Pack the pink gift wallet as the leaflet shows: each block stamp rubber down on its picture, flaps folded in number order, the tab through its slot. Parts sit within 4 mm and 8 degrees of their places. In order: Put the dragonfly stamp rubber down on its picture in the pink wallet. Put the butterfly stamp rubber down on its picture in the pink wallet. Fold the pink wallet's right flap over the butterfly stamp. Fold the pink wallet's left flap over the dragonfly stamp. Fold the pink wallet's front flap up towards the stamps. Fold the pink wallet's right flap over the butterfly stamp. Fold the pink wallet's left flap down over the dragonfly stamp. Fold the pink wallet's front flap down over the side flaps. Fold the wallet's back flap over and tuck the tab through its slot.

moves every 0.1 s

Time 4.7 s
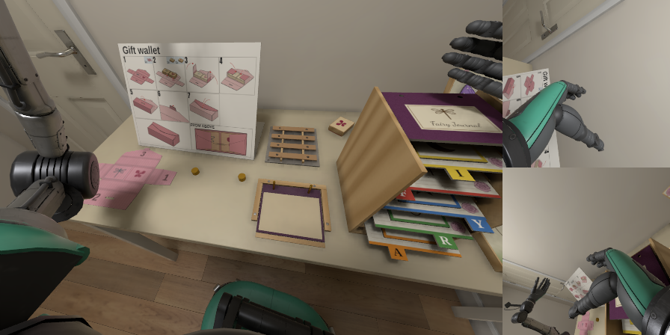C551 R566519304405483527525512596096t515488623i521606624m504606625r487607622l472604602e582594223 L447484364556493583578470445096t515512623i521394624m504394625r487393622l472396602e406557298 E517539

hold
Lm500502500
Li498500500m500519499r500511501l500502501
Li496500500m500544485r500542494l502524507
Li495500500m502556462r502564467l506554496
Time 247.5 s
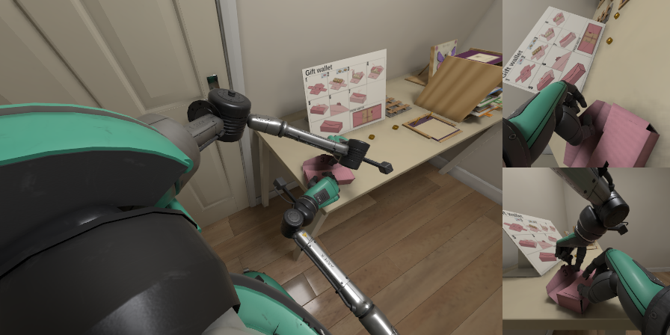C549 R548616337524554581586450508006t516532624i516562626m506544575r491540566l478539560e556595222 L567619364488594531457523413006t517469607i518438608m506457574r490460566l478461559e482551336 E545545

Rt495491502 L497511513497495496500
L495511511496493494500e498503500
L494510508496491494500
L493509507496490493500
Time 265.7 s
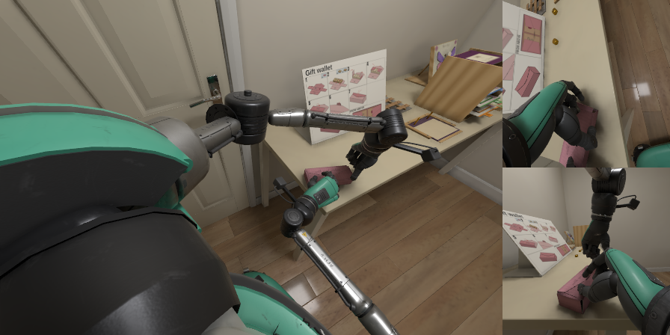C549 R548616337524554581586450508006t515532624i516562626m506544575r491540566l478539560e556595223 L578617339471594481442467426038t515490613i515417614m506457574r490460566l479461560e493550332 E545545

L496509500
Rt495489501 L494504500
L493501500
L494501500
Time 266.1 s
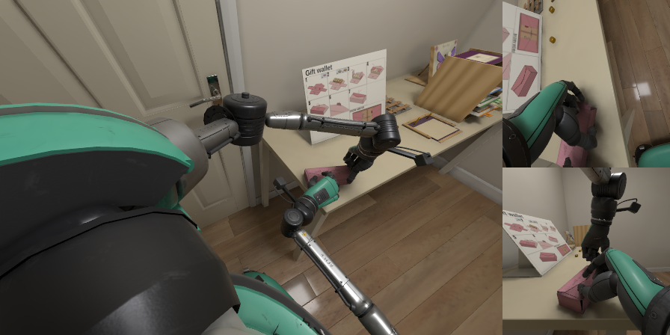C549 R548616337524554581586450508006t515532624i516562626m506544575r491540566l478539560e556595223 L576619339471594482441467426037t515490613i515417614m506457574r490460566l479461560e491551332 E545545

L494500501
L495501500
L496500500
hold
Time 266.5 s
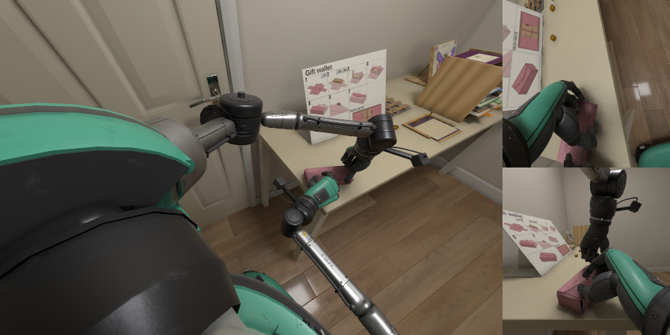C549 R548616337524554581586450508006t515532624i516562626m506544575r491540566l478539560e556595223 L574619339471594482440468426038t515490613i515416614m506457574r490460566l479461560e489551333 E545545

R501504501 L498501501
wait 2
L498501501i499502499
L497501501i499503499
Rt495490502 L496501501
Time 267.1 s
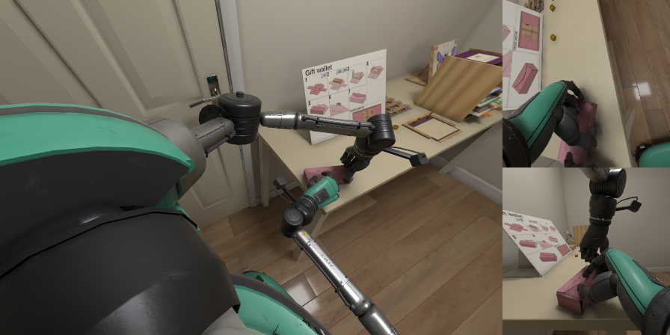C549 R548616337524554581586450508007t516531624i516562626m506544575r491540566l478539560e556595223 L574619339471594482440468427039t515490613i515415614m506457574r490460566l479461560e488551334 E545545

L496501500i499504500
Rt494491501 Li499505500
hold
Rt493493501 L503501501i499506500
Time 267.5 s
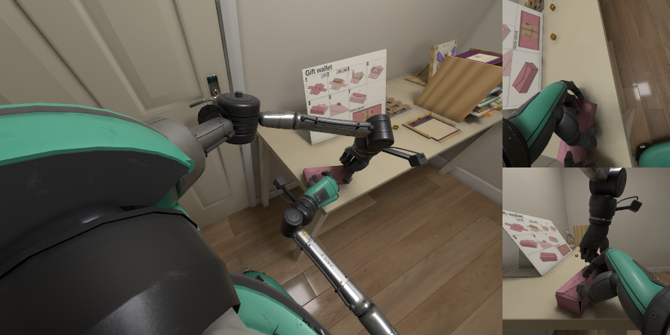C549 R548616337523554581586450509008t517530625i516562626m506544575r491540566l478539560e556595223 L573619339471594482440468427038t515490613i515415614m506457574r490460566l479461560e488551334 E545545

L506500501
L509499501
Rt493493500 L510498501i500501500
Rt492493500 L507499501i500498500
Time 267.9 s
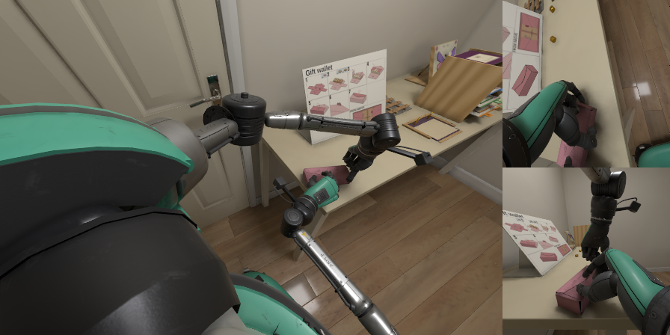C549 R548616337523554581586450509007t517531625i516562626m506544575r491540566l478539560e556595223 L576618339471594482441467427036t515490613i515420614m506457574r490460566l479461560e491551332 E545545

Li500497500
hold
Rt492494501
hold
R502501500 L501498501
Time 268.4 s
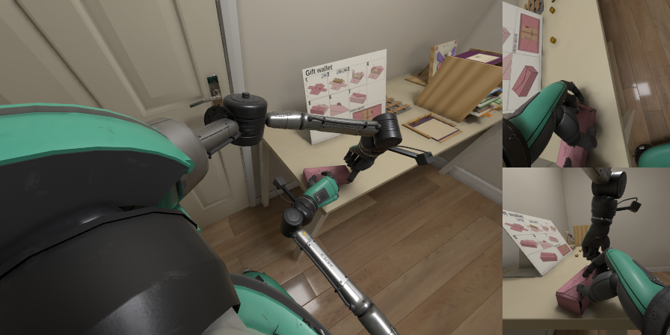C549 R548616337523554581586450509007t517531625i516562626m506544575r491540566l478539560e556595223 L577618339471594482441467426037t515489613i515418614m506457574r490460566l479461560e492551332 E545545

R503495500t492495500 L502492501
R502489499t492494500i500501500e507497501 L503485501
R501484497 L503480499
R500481492t500496500i499505500 L503474497t500501502i500498502
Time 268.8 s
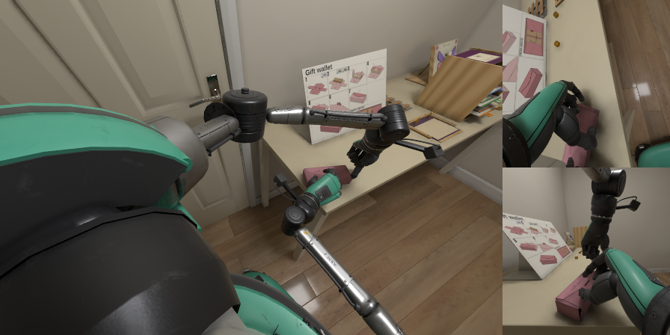C549 R548612336524555580586450509013t509525625i516562625m506544575r491540566l478539560e558594223 L577612338471594482441467426037t515490613i515418614m506457574r490460566l479461560e492549332 E545545

R499479485t505500500 L502467494
R498479478i500505500 L502462492t500502504i500497504e502482503
R497478474t504497499i500507500 L502459491e502480503
R497479472t502498499i500504500 L503460490t500503505i500497505e504482501
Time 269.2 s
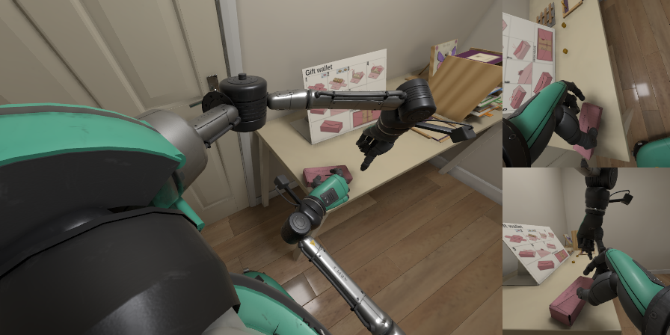C549 R547603327524555580586450509018t514524625i515569625m506544574r491540566l478539560e561595217 L578597335471594482441468426041t515492617i515414618m506457574r490460566l479461560e492543333 E545545

R498481473t501493500i499508500 L503462490e504485500
R498485477t501498500i500503500 L502469491t500502503e504487499
R498490483t500493500i500507500 L501478494
R499494490i500505500 L500487496
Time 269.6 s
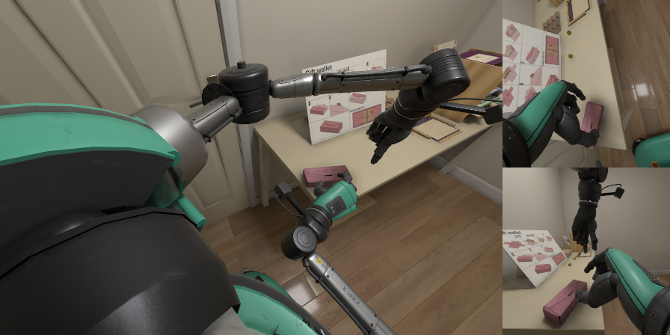C549 R546597319524555580586450509026t515518624i515576626m506544574r491540566l478539560e564597212 L579586332471594482440467427044t515494621i515412622m506457574r490460566l479461560e493538333 E545545

R500498496t500495500i500505500 L500495498
hold
hold
hold
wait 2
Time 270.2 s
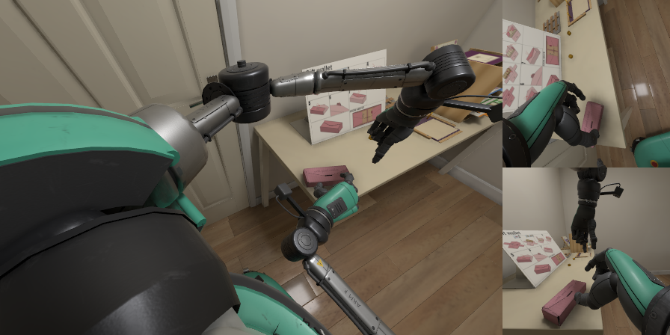C549 R546597318524555580586450509032t515515624i515579626m506544574r491540566l478539560e564597211 L579585332471594481440467427044t515494621i515412622m506457574r490460566l479461560e494537333 E545545

hold
L500499499
hold
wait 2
L500500500
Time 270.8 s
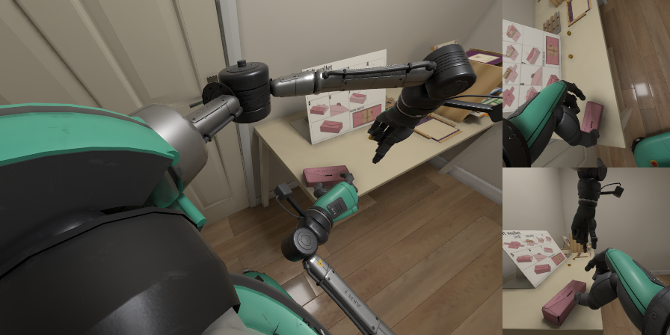C549 R546597318524555580586450509032t515515624i515579626m506544574r491540566l478539560e564597211 L579585332471594481440467427044t515494621i515412622m506457574r490460566l479461560e494537333 E545545

hold
hold
hold
hold
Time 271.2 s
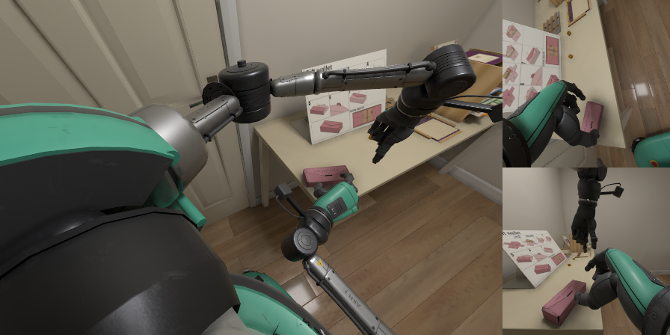C549 R546597318524555580586450509032t515515624i515579626m506544574r491540566l478539560e564597211 L579585332471594481440467427044t515494621i515412622m506457574r490460566l479461560e494537333 E545545

done
